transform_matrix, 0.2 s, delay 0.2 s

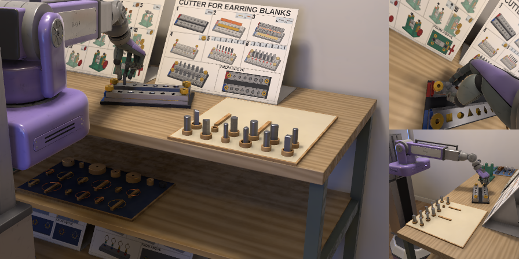R 695 174 70, -8 13 -99, 99 -14 -10, 22, tips 15 30 122, 24 66 123, 6 67 123, -9 31 78, -18 32 70. Base. Camera -864 -854 626, 83 42 -37, 45 -89 1
matrix: 0.147 0.986 -0.078 0.695 0.982 -0.136 0.134 0.174 0.122 -0.097 -0.988 0.070; gripper: 0.022; thumb: 0.015 0.030 0.122; index: 0.024 0.066 0.123; middle: 0.006 0.067 0.123; ring: -0.009 0.031 0.078; little: -0.018 0.032 0.070
base: 0.000 0.000 0.000

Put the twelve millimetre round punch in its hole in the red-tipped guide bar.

matrix: 0.134 0.988 -0.076 0.696 0.984 -0.123 0.129 0.158 0.118 -0.092 -0.989 0.095; gripper: 0.021; thumb: 0.015 0.029 0.122; index: 0.024 0.065 0.123; middle: 0.006 0.065 0.123; ring: -0.009 0.031 0.077; little: -0.018 0.032 0.071
